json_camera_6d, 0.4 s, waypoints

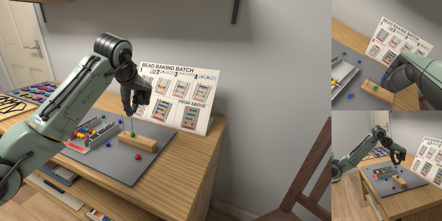R -122 -2 633, -16 84 51, 46 -39 80, 2, tips 20 39 149, 21 69 151, 8 53 82, -13 49 72. Base. Camera 1208, 1 -89 -45
{"arm": {"position": [-0.122, -0.002, 0.633], "rotation": [-0.875, -0.362, 0.322, 0.457, -0.395, 0.797], "gripper": 0.002, "thumb": [0.020, 0.039, 0.149], "index": [0.021, 0.069, 0.151], "middle": [0.008, 0.053, 0.082], "ring": [-0.013, 0.049, 0.072]}, "base": [0.000, 0.000, 0.000]}

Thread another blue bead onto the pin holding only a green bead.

{"arm": {"position": [-0.122, 0.007, 0.638], "rotation": [-0.875, -0.363, 0.322, 0.457, -0.396, 0.797], "gripper": 0.000, "thumb": [0.021, 0.046, 0.148], "index": [0.022, 0.062, 0.149], "middle": [0.008, 0.053, 0.081], "ring": [-0.013, 0.049, 0.073]}, "base": [0.000, 0.000, 0.000]}
